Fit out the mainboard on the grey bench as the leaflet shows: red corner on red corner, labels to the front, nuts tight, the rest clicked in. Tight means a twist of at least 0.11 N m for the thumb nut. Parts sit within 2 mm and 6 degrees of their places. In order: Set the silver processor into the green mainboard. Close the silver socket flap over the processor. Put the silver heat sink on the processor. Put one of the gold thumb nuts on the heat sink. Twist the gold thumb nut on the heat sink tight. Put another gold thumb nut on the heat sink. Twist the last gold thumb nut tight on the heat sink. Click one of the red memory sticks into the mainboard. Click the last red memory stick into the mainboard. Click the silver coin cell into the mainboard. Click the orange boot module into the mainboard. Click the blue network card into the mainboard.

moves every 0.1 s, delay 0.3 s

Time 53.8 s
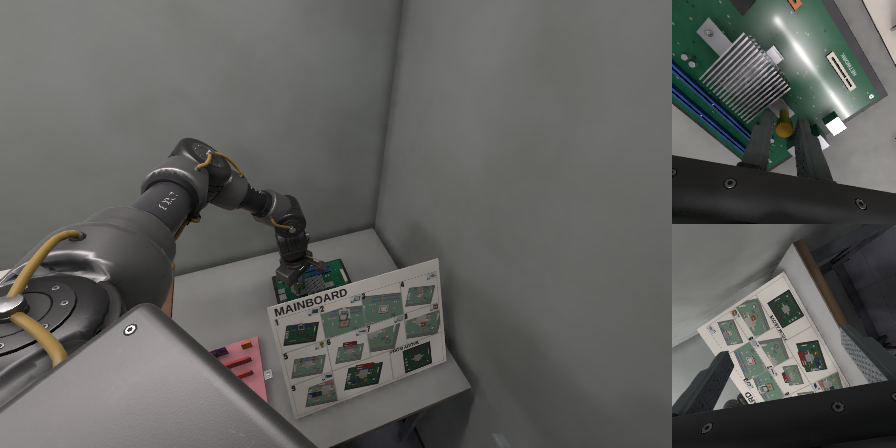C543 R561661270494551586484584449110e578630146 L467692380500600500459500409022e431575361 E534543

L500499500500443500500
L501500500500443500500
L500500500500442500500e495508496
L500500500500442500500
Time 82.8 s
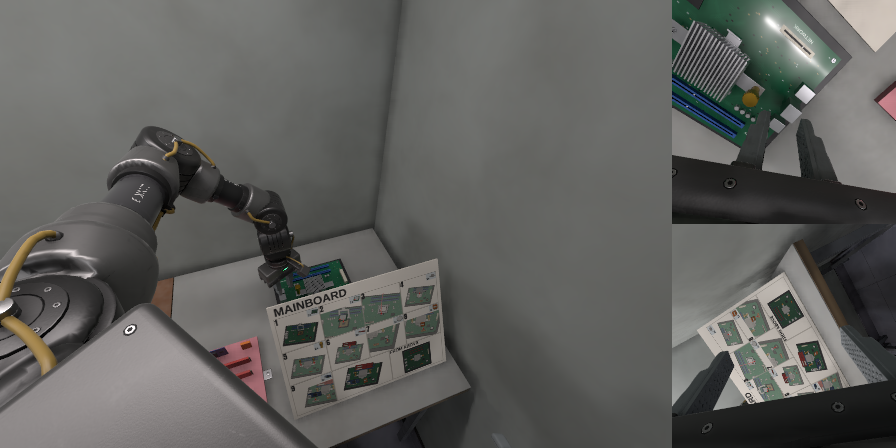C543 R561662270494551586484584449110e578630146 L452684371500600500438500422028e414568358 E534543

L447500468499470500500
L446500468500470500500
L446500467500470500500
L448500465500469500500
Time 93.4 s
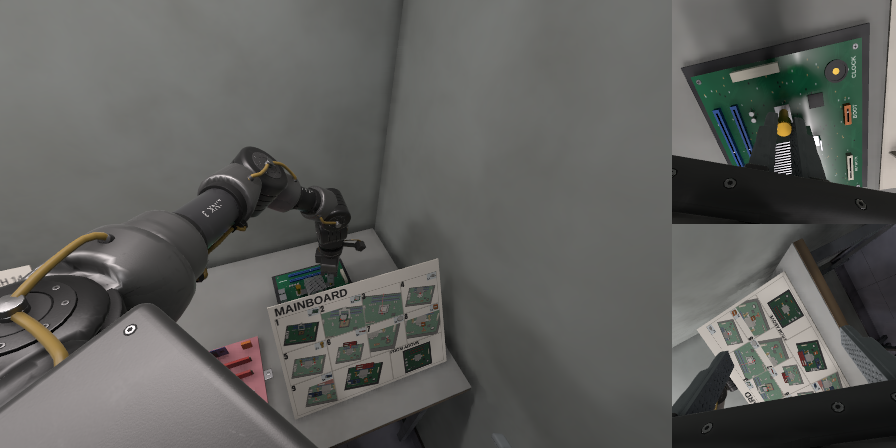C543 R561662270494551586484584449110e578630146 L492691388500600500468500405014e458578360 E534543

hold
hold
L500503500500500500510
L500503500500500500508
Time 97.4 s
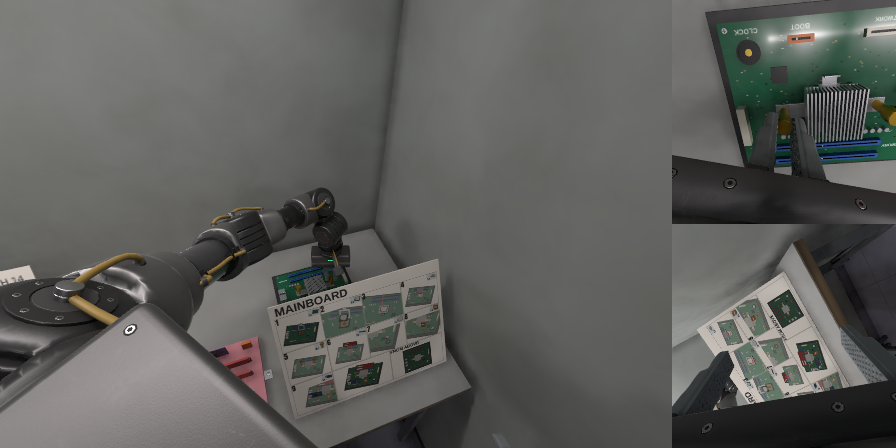C543 R561662270494551586484584449110e578630146 L492691388500600500400500498014e450604349 E534543

L500503500500539500500
L500503500500551500500
L500503500500557500500
L500503500500559500500
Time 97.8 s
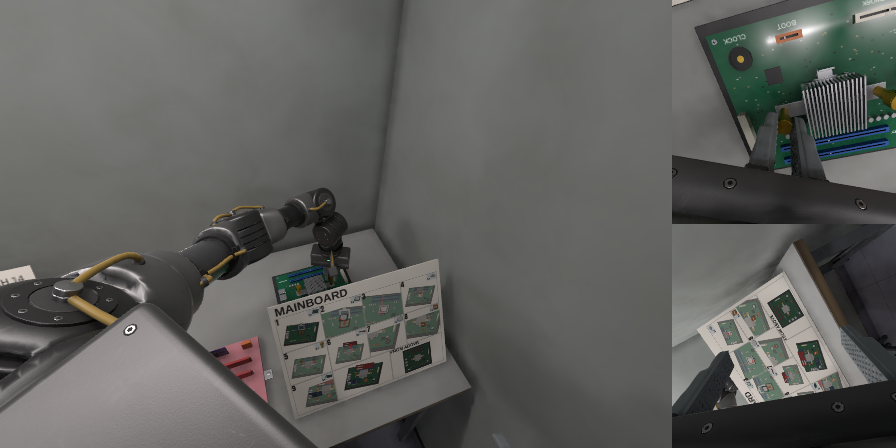C543 R561662270494551586484584449110e578630147 L492691389500600500404500529014e450603350 E534543

L500503500500560500500
L500503500500561500500
L500503500500560500500
L500503500500560500500
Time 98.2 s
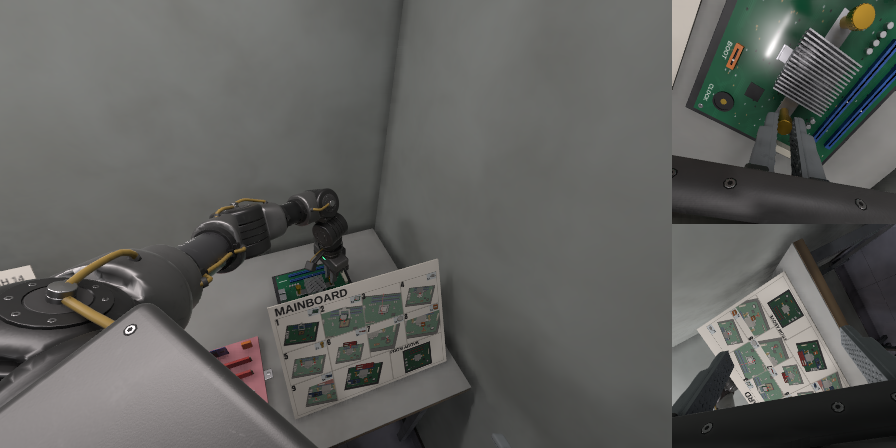C543 R561662270494551586484584449110e578630147 L492691389500600500457500590014e450600352 E534543

L500503500500560500500
L500503500500560500500e502488506
L500503500500560500500
L500503500500560500500
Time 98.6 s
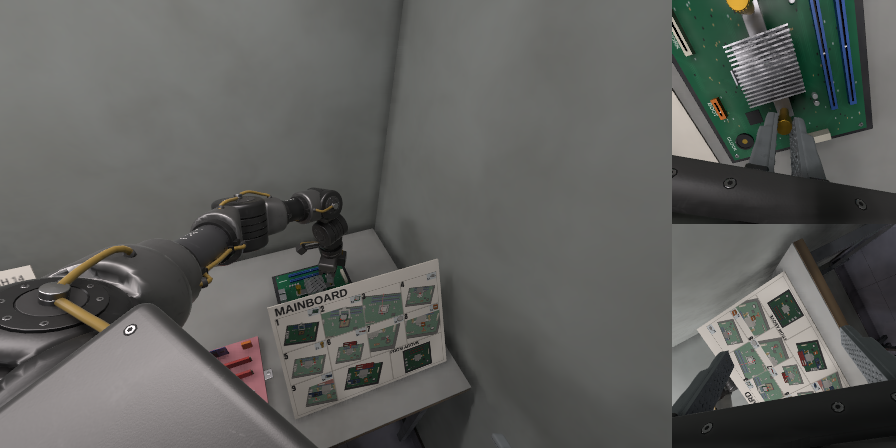C543 R561662270494551586484584449110e578630147 L492691389500600500541500591014e450596354 E534543

L500503500501559500500
L500503500501560500500
L500503500500560500500
L500503500500559500500
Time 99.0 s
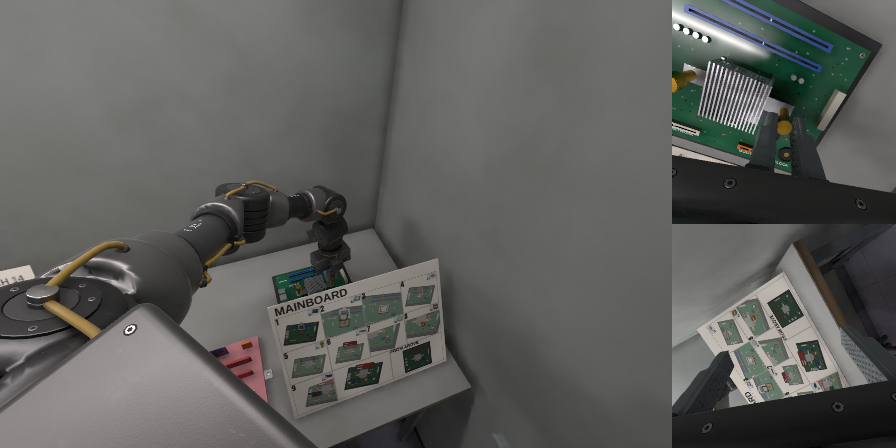C543 R561662270494551586484584449110e578630147 L492691389500600500596500529014e451591356 E534543

L500503500500560500500
L500503500500560500500
L500503500500560500500
L500503500500559500500
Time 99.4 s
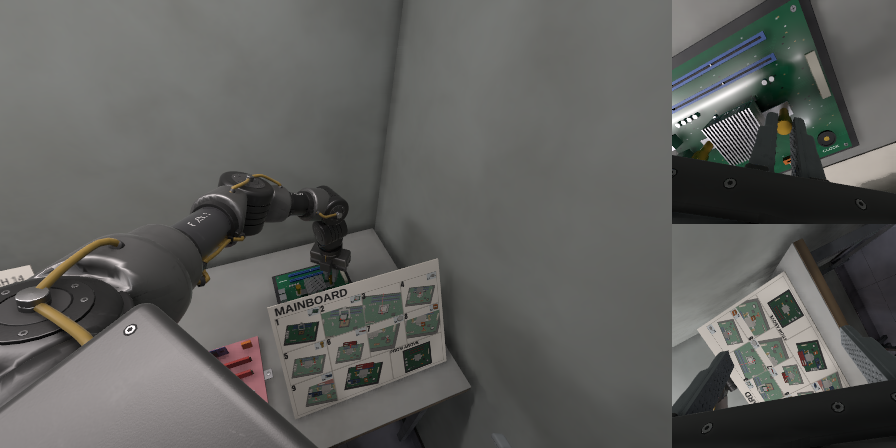C543 R561662270494551586484584449110e578630147 L492691389500600500584500446014e452587358 E534543

L500503500500560500500
L500503500500560500500
L500503500500560500500
L500503500500560500500
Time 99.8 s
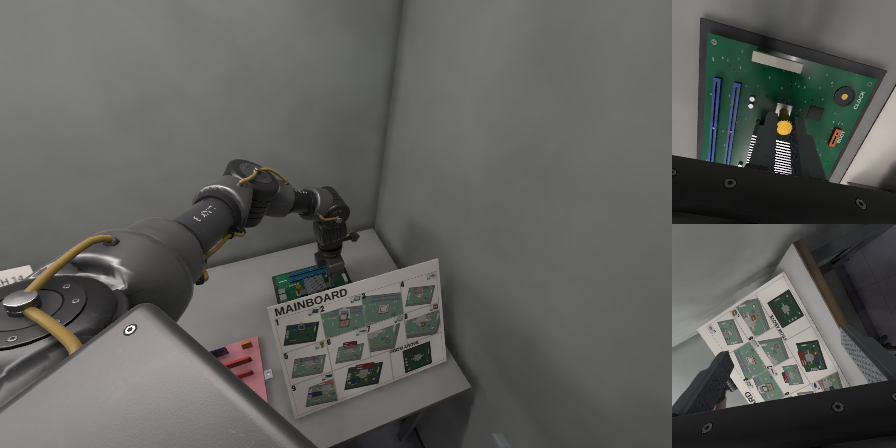C543 R561662270494551586484584449110e578630147 L492691389500600500514500401014e455582360 E534543

L500503500500555500500
L500503500500547500500
L500503500500533500500
L500503500500516500500
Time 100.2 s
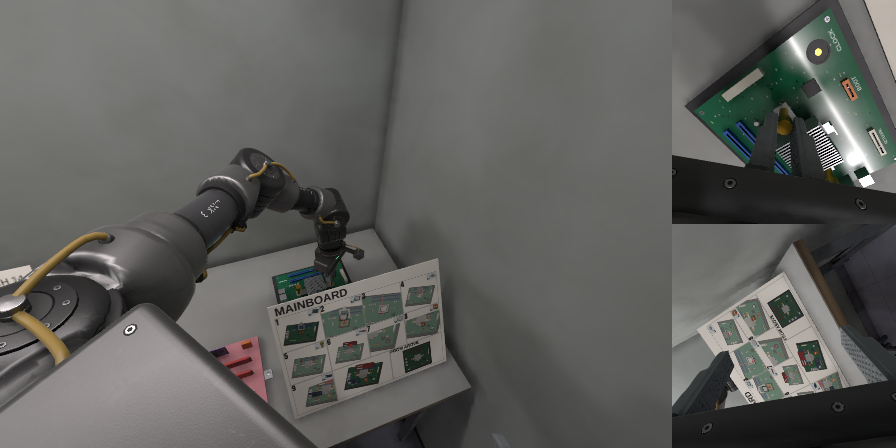C543 R561662270494551586484584449110e578630147 L492691389500600500436500423014e458578361 E534543

L500503500500505500500
hold
hold
L500503500500500500510
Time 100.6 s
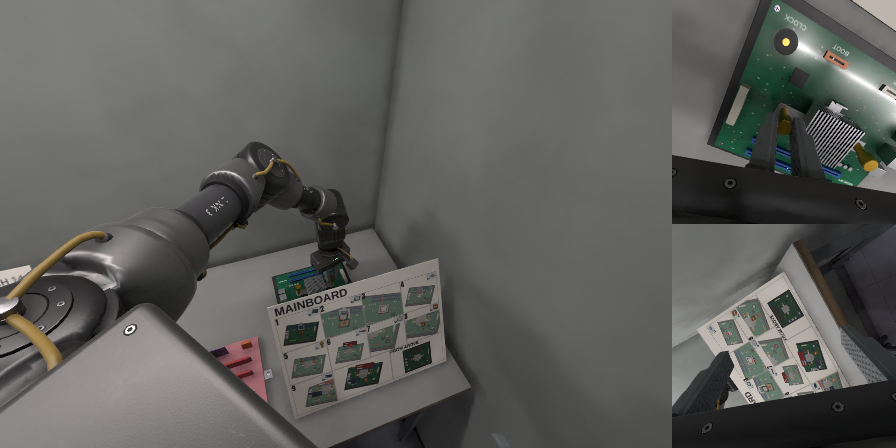C543 R561662270494551586484584449110e578630146 L492691389500600500416500446014e459576361 E534543

L500503500500500500508
hold
L500502500
L500500500500491500500
L500499500500477500500
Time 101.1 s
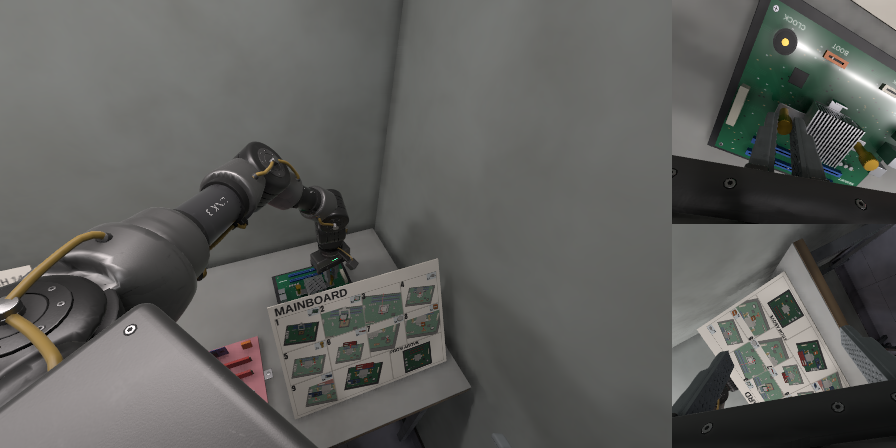C543 R561662270494551586484584449110e578630146 L492691388500600500416500446024e459576361 E534543

L500499499500462500500
L500500500500450500500
L500500500500443500500
L500500500500442500500
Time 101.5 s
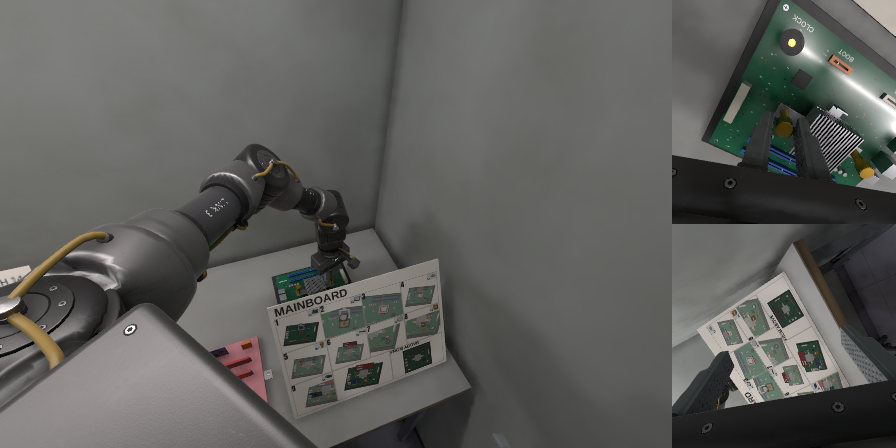C543 R561662270494551586484584449110e578630146 L492692388500600500429500429022e458578360 E534543

L500500500500441500500
L500500500500441500500
L500500500500442500500
L500500500500442500500e496509497
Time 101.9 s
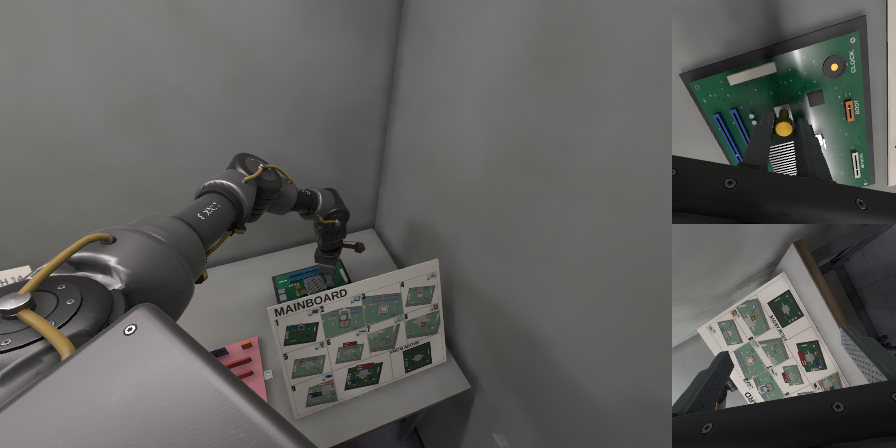C543 R561662270494551586484584449110e578630146 L492691388500600500503500400022e454583359 E534543

L500500500500441500500
L500499500500442500500
L500500499499441500500
L500500500500442500500
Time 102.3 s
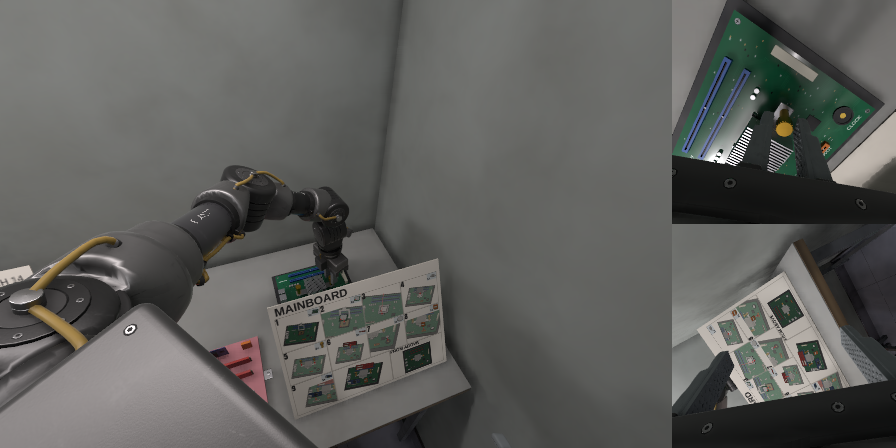C543 R561662270494551586484584449110e578630146 L492692388500600500577500437022e452587358 E534543

L500500500500441501500
L500500500500441500500
L501500500500442500500
L499500500500441500500
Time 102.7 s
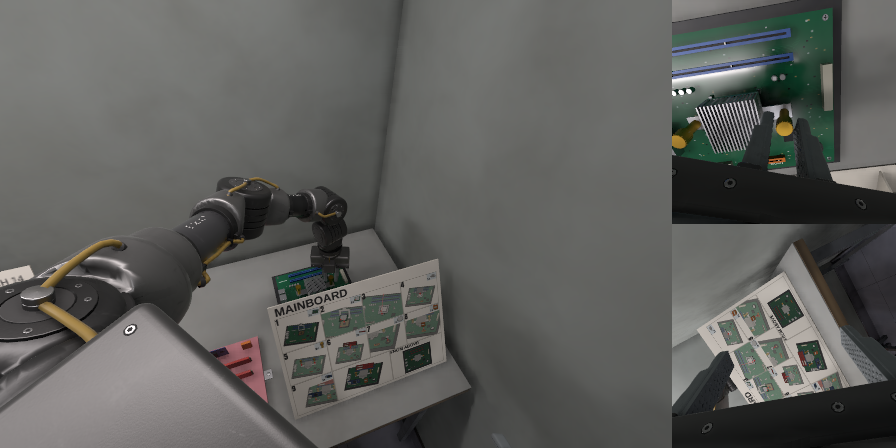C543 R561662270494551586484584449110e578630146 L492691388500600500599500517022e451592356 E534543

L500499499499441500500
L500500500500441500500
L501500500500441500500
L500500500500442500500
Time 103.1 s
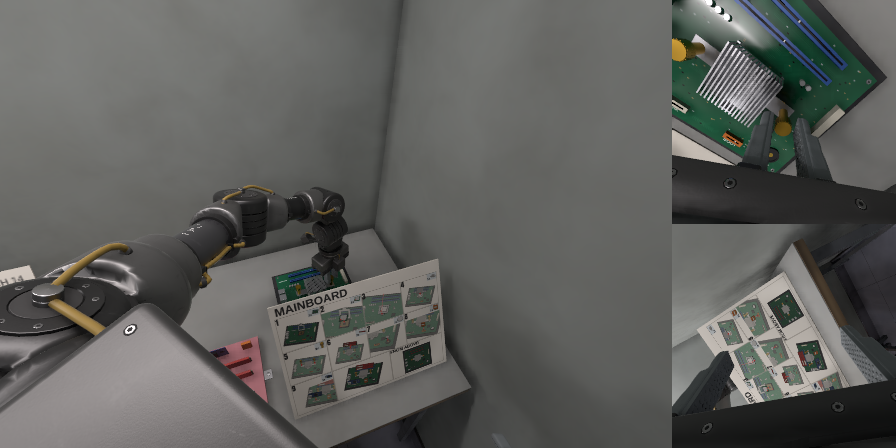C543 R561662270494551586484584449110e578630146 L492691388500600500552500585022e450596354 E534543

L500500500500442500500
L500500500500442500500
L500499500499441500500e500505497
L500500499499442500500
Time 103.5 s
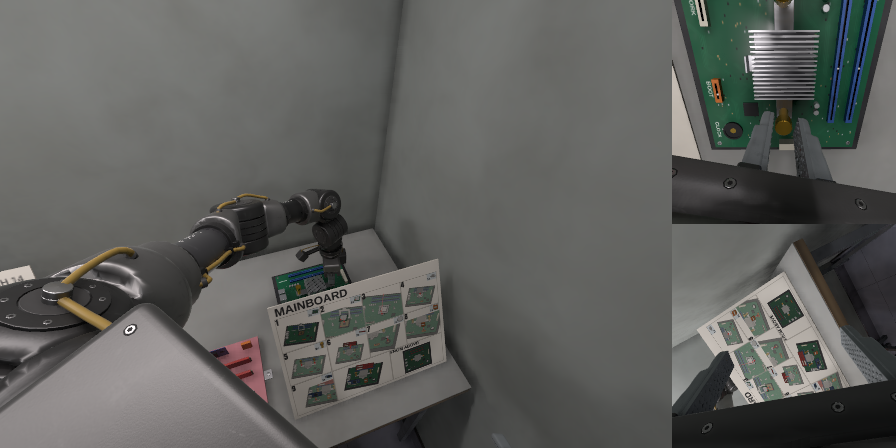C543 R561662270494551586484584449110e578630146 L492691388500600500470500595022e449600352 E534543

L500499500500446500500
L500500499500454500500
L500500500500467500478
L500500500500484500500
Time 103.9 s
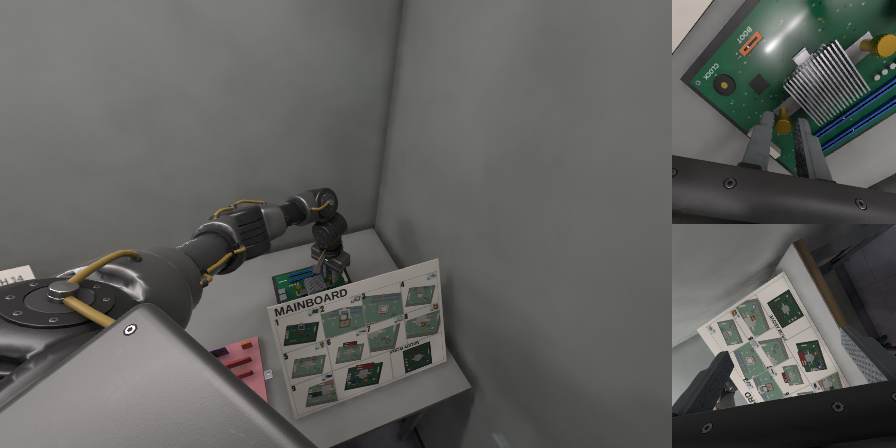C543 R561661270494551586484584449110e578630146 L492691388500600499409500541022e450603350 E534543

hold
hold
L500501500500509500500
L500502500500524500500
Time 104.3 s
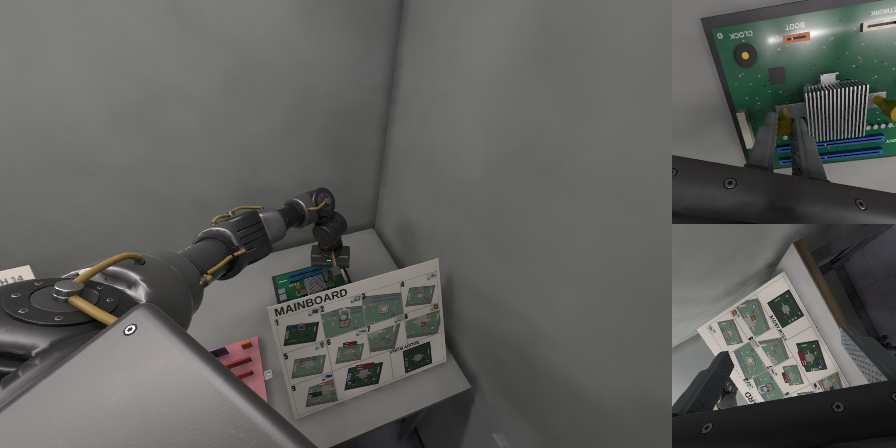C543 R561661270494551586484584449110e578630146 L492691388500600500400500503015e450604349 E534543

L500503500500539500500
L500503500500551500500
L500503500500557500500
L500503500500559500500
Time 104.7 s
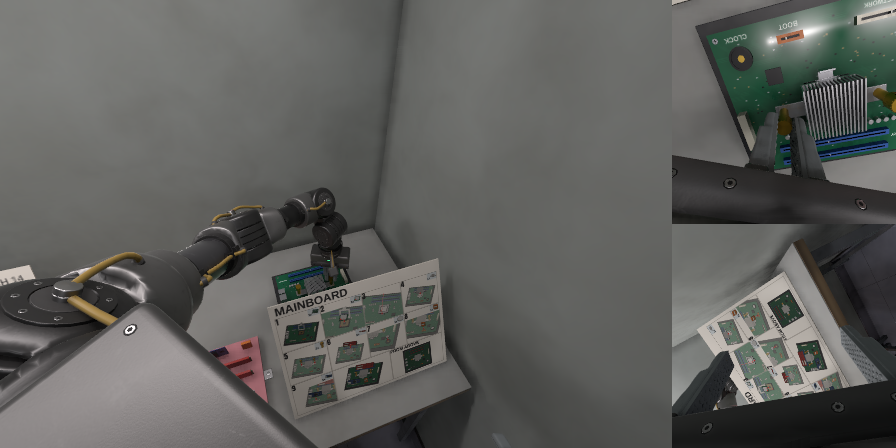C543 R561661270494551586484584449110e578630146 L492691389500600500403500526014e450603350 E534543

L500503500500559500500
L500503500500560500500
L500503500500560500500
L500503500500560500500
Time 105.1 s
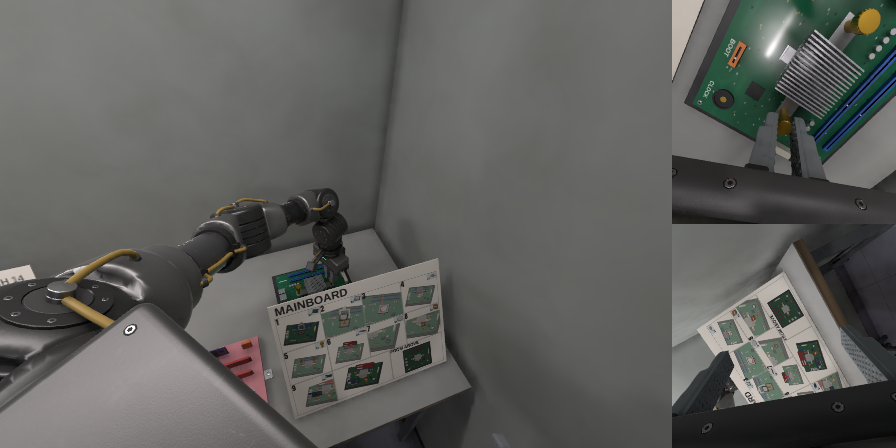C543 R561662270494551586484584449110e578630147 L492691389500600500452500588014e450600352 E534543

L500503500500559500500e500489504
L500503500500560499500
L500503500500560500500
L500503500501560500500
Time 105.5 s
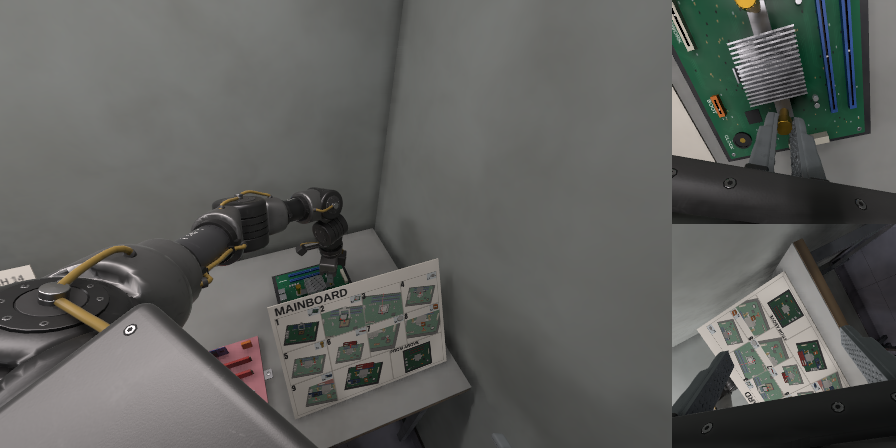C543 R561661270494551586484584449110e578630147 L492691389500600499535501594014e451596354 E534543

L500503500501560500500
L500503500500559500500
L500503500500560500500
L500503500500560500500
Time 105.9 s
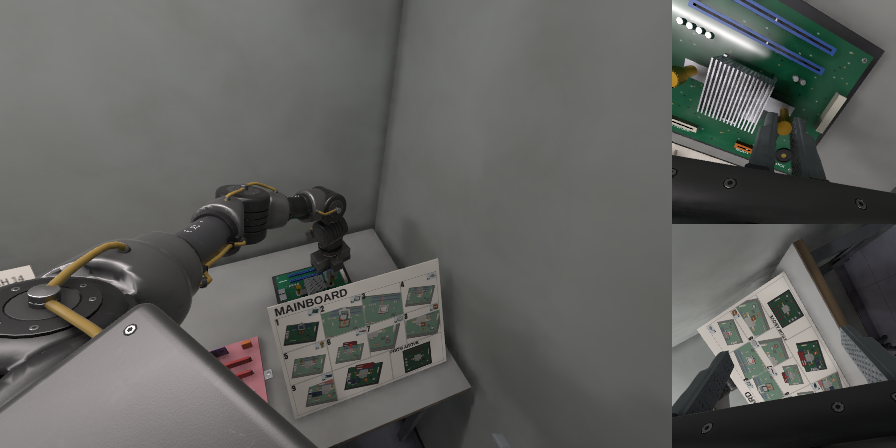C543 R561662270494551586484584449110e578630146 L492691389500600500594500534014e451591356 E534543

L500503500500560500500
L500503500500560500500
L500503500500560500500e507487504
L500503500500560500500
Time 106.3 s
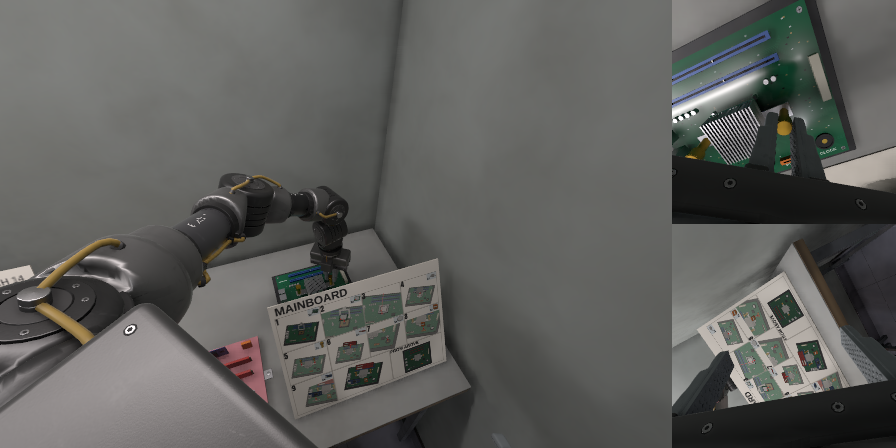C543 R561662270494551586484584449110e578630147 L492691389500600500587500451014e452587358 E534543

L500503500500560500500
L500503500500560500500
L500503500500560500500
L500503500500559500500
